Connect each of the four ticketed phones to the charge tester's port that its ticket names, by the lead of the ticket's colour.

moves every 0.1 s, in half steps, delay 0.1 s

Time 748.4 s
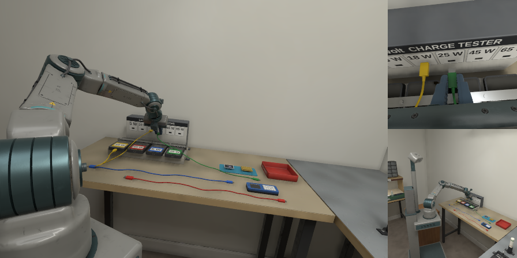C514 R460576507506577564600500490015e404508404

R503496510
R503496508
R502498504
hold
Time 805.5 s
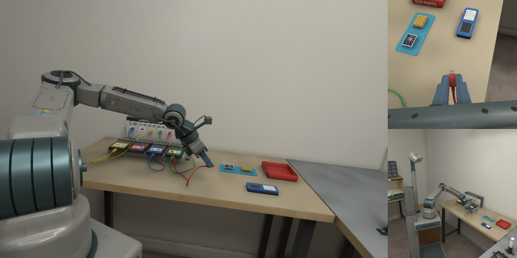C514 R517579427560577522534500406011e396518404

R396500537500460502500e429484451
R396500537500462502500e432488448
R394500537500462500500e432492444
R394500535500460500500e438494444
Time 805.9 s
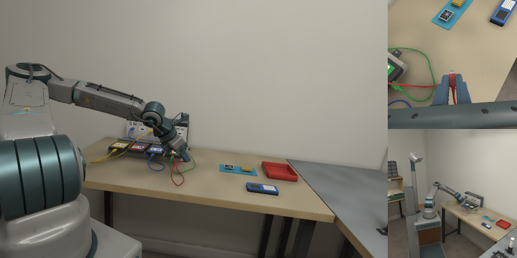C514 R495579435551577537559500419011e382515392

R394500535500460500500e446494446
R394500535500460502500e450496447
R394500535500460502500
R394500535500460500500
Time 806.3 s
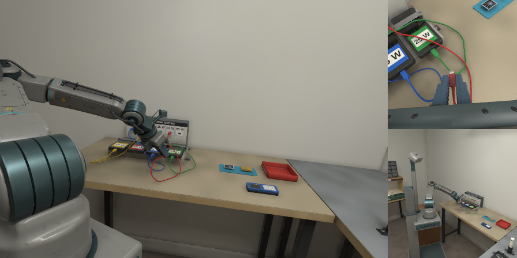C514 R472579442538578550580500440011e371514381

R394502535500460500500
R394510535500460500500e467508458
R398520537500462500500e474516468
R407534540500462500500e479528481
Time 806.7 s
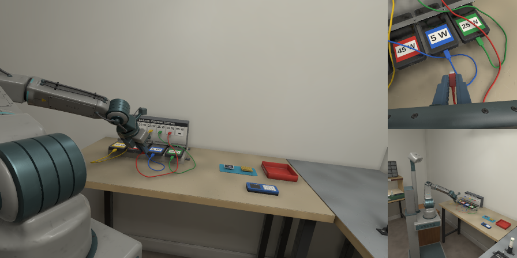C514 R450581450523578559593500464011e364515372

R419544544500462502500e488534499
R445540544500468502500
R471532542500478502500
R490520533500486500500
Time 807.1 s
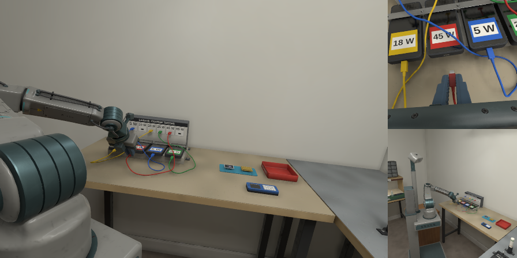C514 R438589458508578562599500486011e363522374

R498512524500492500500
R503504512500496500500
hold
hold
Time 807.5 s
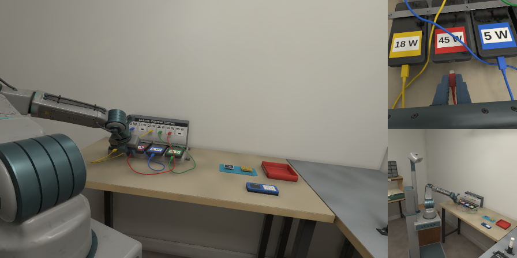C514 R438590462506578562600500490011e364523377

R500500498
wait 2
R503496508
R503494514
R503494516
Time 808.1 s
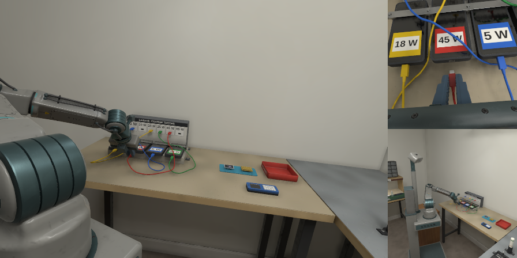C514 R438590463506578562600500490011e365523377

R503496512
hold
hold
hold
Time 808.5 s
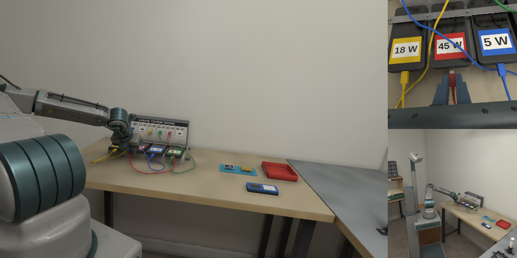C514 R438589465506578562600500490011e366522378

R500498502
R502498506
R503498508
R503498510
R501498510
